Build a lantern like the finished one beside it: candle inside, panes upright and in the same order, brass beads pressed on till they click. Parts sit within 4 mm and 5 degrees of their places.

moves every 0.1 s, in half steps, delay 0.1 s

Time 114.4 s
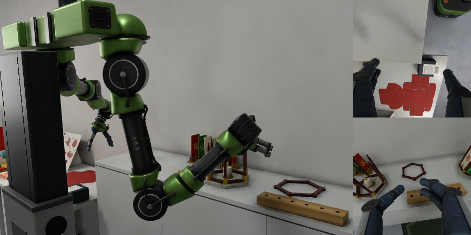C508 R575574530564552556566500425032t500475645i512524647m488524647e485597486 L385609726500600500429500429126t500575645i512426647m488426647e393523657

R532486447493514508500
R516492472495508504500
hold
hold
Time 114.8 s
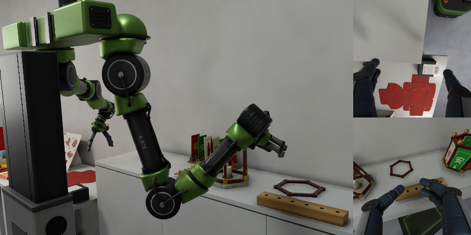C508 R581572521566557549560500420032t500475645i512524647m488524647e490596485 L385609726500600500429500429126t500575645i512426647m488426647e393523657

hold
B501500500
B507497501
B519493504
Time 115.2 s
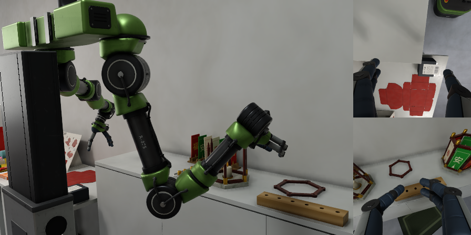C508 R581571521566558549559500420032t500475645i512524647m488524647e491596485 L385609726500600500429500429126t500575645i512426647m488426647e393523658

B531488506
B540486507
B542485507
B538486507
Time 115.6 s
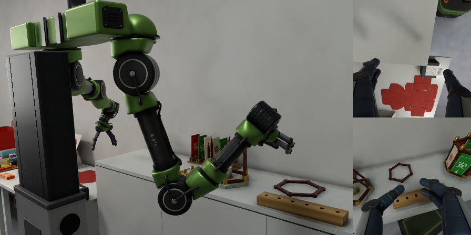C508 R594571530565557550561500421032t500475645i512524647m488524647e506596494 L394609731500600500431500428126t500575645i512426647m488426647e406524664

R496498497 B528489505
B514495503
hold
hold
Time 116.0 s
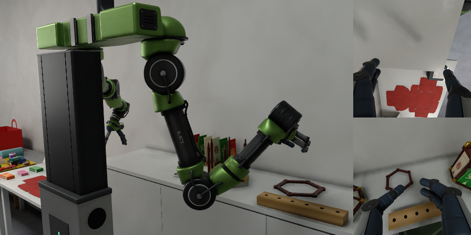C508 R606572538564558551562500422032t500475645i512524647m488524647e513596498 L403610737499600499432499427126t500575645i512426647m488426647e411522668

hold
hold
hold
hold
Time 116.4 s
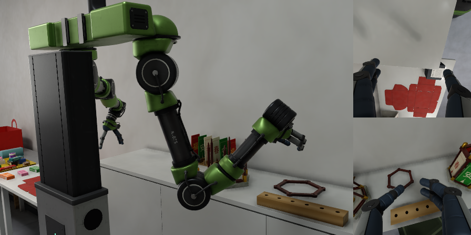C508 R602571537564557551562500422032t500475645i512524647m488524647e513596498 L400609735500600500432500427126t500575645i512426647m488426647e411524667

hold
hold
hold
hold
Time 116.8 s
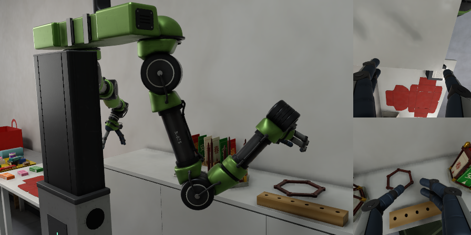C508 R604572537564558551562500421032t500475645i512524647m488524647e513596498 L402609736500600500432500427126t500575645i512426647m488426647e411523668

hold
hold
hold
L501498497t500495500i500505500m500505500
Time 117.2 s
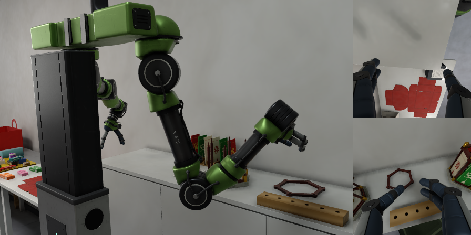C508 R603572537564558551562500422032t500475645i512524647m488524647e513596498 L401609736500600500432500427126t500575645i512426647m488426647e411524667

L499496498500502500500t500488500i500512500m500512500e503550488
L506494499497518499500t500488500i500512500m500512500e509568482
L517492498494538501500t500489500i500511500m500511500
L535486499493564503500t500489500i500511500m500511500
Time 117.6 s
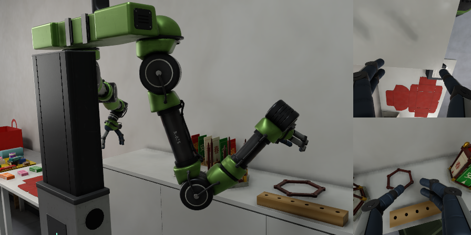C508 R603571537564558551562500422032t500475645i512524647m488524647e513596498 L402609737500600499428499430108t500563646i512438647m488438647e412532665

L550480498490582507500t500489500i500511500m500511500
L564474495493596512500t500489500i500511500m500511500
L570466493495602518500t500489500i500511500m500511500
L574462488498604523500t500489500i500511500m500511500
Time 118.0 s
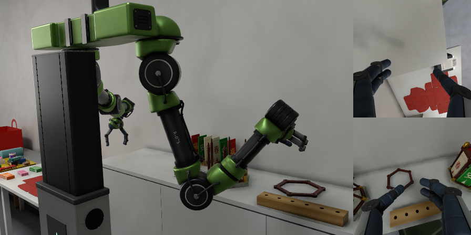C508 R603572537564558551562500422032t500475645i512524647m488524647e513596498 L410606737495600495405494469081t500550646i512451647m488451647e420549658

L575460486501604529500t500489500i500511500m500511500
L579456484504602536500t500489500i500512500m500512500
L579456484506600539500t500488500i500512500m500512500
L583454482507598546500t500488500i500512500m500512500
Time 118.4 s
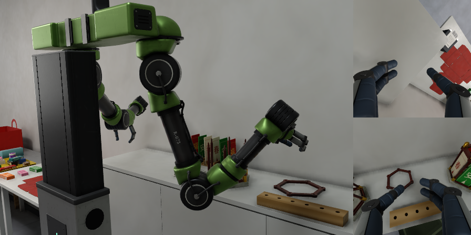C508 R603572537564558551562500421032t500475645i512524647m488524647e513596498 L422600736478598504406478526054t500536646i512465647m488465647e429565645

L583452482507596550500t500487500i500513500m500513500
L583450480506594555500t500496499i500502499m500502499
L583450478506590559500t500486496i500511497m500511497
L583450475507586565500t500496500i500504500m500504500
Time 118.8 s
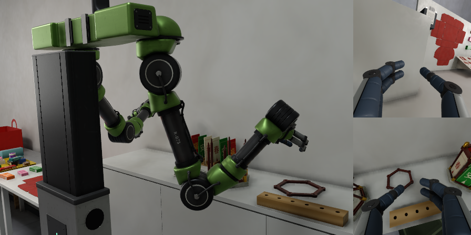C508 R603572537564558551562500421032t500475645i512524647m488524647e513596498 L433593734462590521435458563031t500524646i512476647m488476647e433574634

L585450474507582570500t500497501
L587450473508578576500t500496499i500503499m500503499
L588450471510574580500t500478490i500517494m500517494
L589450468513570582500t500494498i500504499m500504499
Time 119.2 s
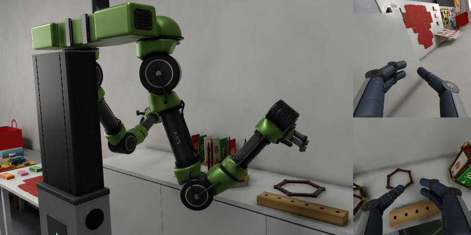C508 R603572537564558551562500421032t500475645i512524647m488524647e513596498 L449584730445567550498440580016t500516644i512482645m488482645e436585617

L590450465515566586500t500508503i500496502m500496502
L590450465519560589500
L591450463523556589500
L592452460527550592500
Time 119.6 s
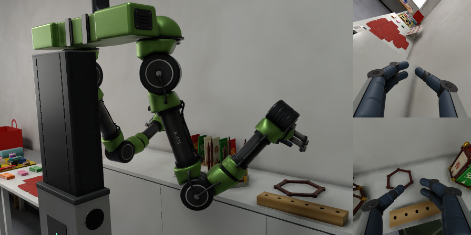C508 R604572537564558551562500422032t500475645i512524647m488524647e513596498 L463575725443534575554446565018t500518645i512483646m488483646e433591605

L593452457531548592500
L592452456536544592500
L589454455537540586500
L564466467528528562500
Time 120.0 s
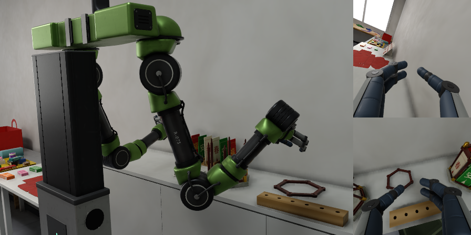C508 R604572537564558551562500422032t500475645i512524647m488524647e513596498 L479566718459493591589475538020t500519645i512482646m488482646e429594598

L535480481517514536500
hold
hold
hold
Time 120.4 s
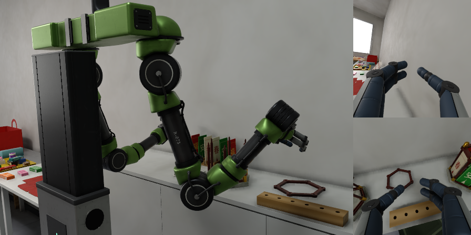C508 R604572537564558551562500422032t500475645i512524647m488524647e514596498 L486562715470476592595491529020t500519645i512482646m488482646e428595596

hold
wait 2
L493498499
L493496499
hold
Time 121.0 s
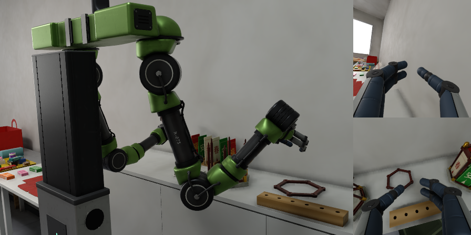C508 R604572537564558551562500422032t500475645i512524647m488524647e513596498 L486562715470475592595491529020t500519645i512482646m488482646e428595596

hold
hold
L527486482515512526500
L556472468532520551500
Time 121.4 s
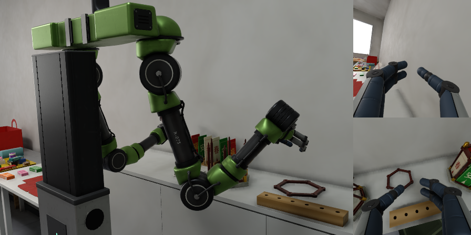C508 R604572537564558551562500422032t500475645i512524647m488524647e513596498 L486561715472473592596493527020t500519645i512482646m488482646e428595596

L562470463535522559500
L553474468532518547500
L540480476526514534500
L533484482521512530500
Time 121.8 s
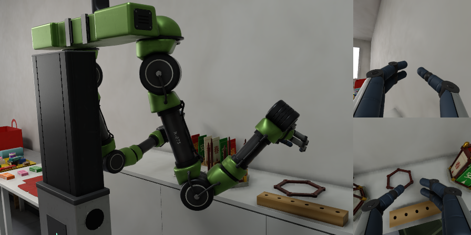C508 R604572537564558551562500422032t500475645i512524647m488524647e513596498 L496557709492451587597517518020t500519645i512482646m488482646e426595594

L530486483519510526500
L518488487513508518500
L509492491
hold
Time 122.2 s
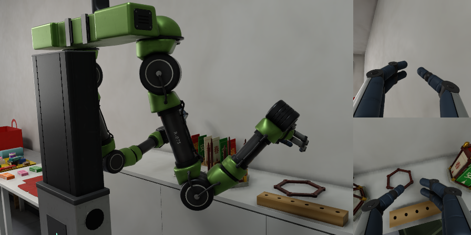C508 R604572537564558551562500422032t500475645i512524647m488524647e514596498 L501555707502443582595526515020t500519645i512482646m488482646e426596594

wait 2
L496498500500500500500
hold
L503494496503504501500
L526486490506512504500
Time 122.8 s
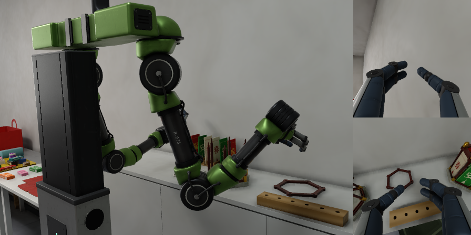C508 R604572537564558551562500422032t500475645i512524647m488524647e513596498 L501555707503443582595526515020t500519645i512482646m488482646e426596594

L556478477513522509500
L591472463519534515500
L612474450524540522500
L615482444530540530500
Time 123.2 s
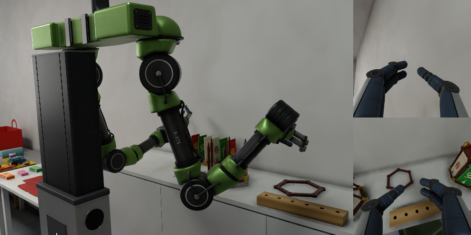C508 R604572537564558551562500422032t500475645i512524647m488524647e513596498 L511551703516438577595531505020t500519645i512482646m488482646e428595596

L613494441542536540500
L612508437558532552500
L613516434573528558500
L614524432584528559500
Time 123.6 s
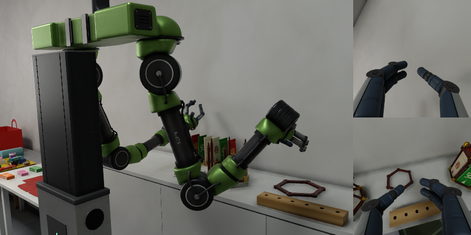C508 R604572537564558551562500422032t500475645i512524647m488524647e513596498 L531550692545428554586552497020t500519645i512482646m488482646e433592601

L613526430589528555500
L609526427593530550500
L608528421587534547500
L609532414568544545500
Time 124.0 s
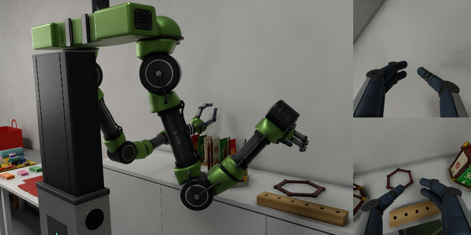C508 R604572537564558551562500422032t500475645i512524647m488524647e513596498 L550555680571430508568571517020t500519645i512482646m488482646e441586610

L611538408545552552500
L608544410522554567500
L602552417512546581500
L594558423517532590500
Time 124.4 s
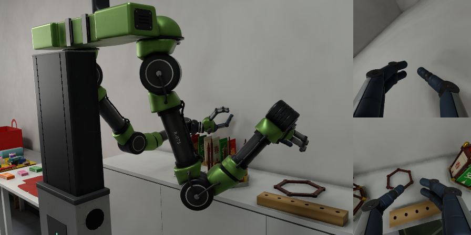C508 R604572537564558551562500422032t500475645i512524647m488524647e513596498 L569562664585457470550584520020t500519645i512482646m488482646e452577617

L579558437528518584500
L553546454536510569500
L524536477542500560500
L495524498550488558500
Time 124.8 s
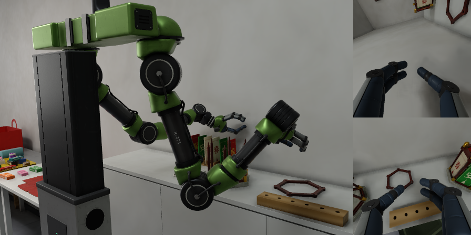C508 R604572537564558551562500421032t500475645i512524647m488524647e513596498 L582572654590502457513595530020t500519645i512482646m488482646e463569618

L472518516557476563500
L454514529557466572500
L444514536554462580500
L440512538549460587500
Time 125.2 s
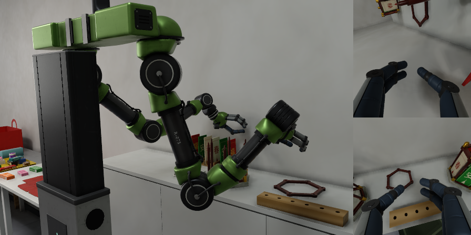C508 R604572537564558551562500422032t500475645i512524647m488524647e513596498 L578577656586545475475579556020t500519645i512482646m488482646e468567614

L441510533544466592500
L444514523540480596500
L451516513531494592500
L459520502520504579500
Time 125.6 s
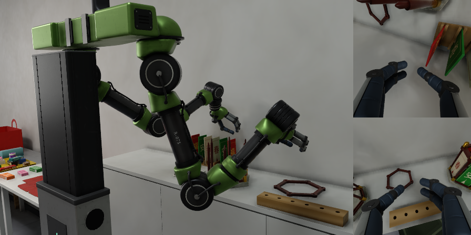C508 R604572537564558551562500421032t500475645i512524647m488524647e513596498 L570580662560580502438546563020t500519645i512482646m488482646e476560612

L469518495511508559500
L479512494506506535500
hold
hold
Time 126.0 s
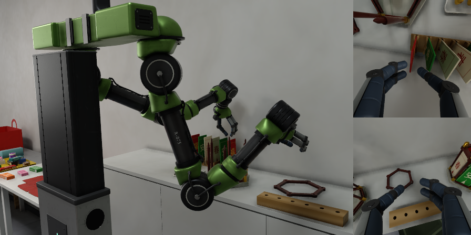C508 R604572537564558551562500422032t500475645i512524647m488524647e513596498 L564584662526596509428513568020t500519645i512482646m488482646e485548610

hold
hold
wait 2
L504514498500502500500
L508528498
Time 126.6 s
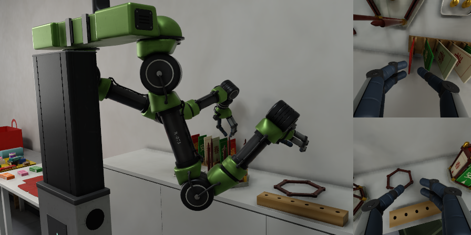C508 R604572537564558551562500422032t500475645i512524647m488524647e513596498 L564584662525596510428512568020t500519645i512482646m488482646e485548610

L513538498
L511540499
L509536500
L505530502
